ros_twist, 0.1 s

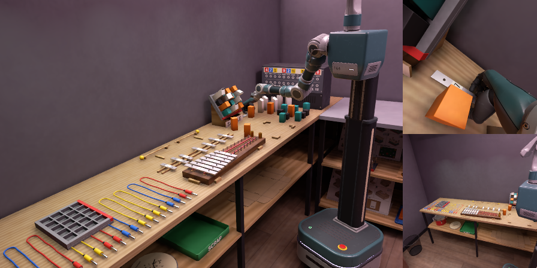R 59 -765 -1, 1 0 -100, 34 -94 0, 9, tips 18 29 107, 18 62 109, 6 43 75, -10 40 66, -21 39 60. Base. Camera 1471 975 670, -47 -81 -34, -85 52 -6

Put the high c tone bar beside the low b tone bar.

twist: {linear: {x: 0.006, y: -0.018, z: 0.008}, angular: {x: 0.00, y: 0.00, z: 0.00}}
gripper: {position: 0.005}
thumb: {thumb_x: 0.000, thumb_y: 0.013, thumb_z: -0.017}
index: {index_x: -0.004, index_y: -0.010, index_z: -0.016}
middle: {middle_x: 0.000, middle_y: 0.000, middle_z: -0.017}
ring: {ring_x: 0.000, ring_y: -0.001, ring_z: -0.020}
little: {little_x: -0.002, little_y: 0.001, little_z: -0.015}
cmd_vel: {linear: {x: 0.000, y: 0.000}, angular: {z: 0.00}}
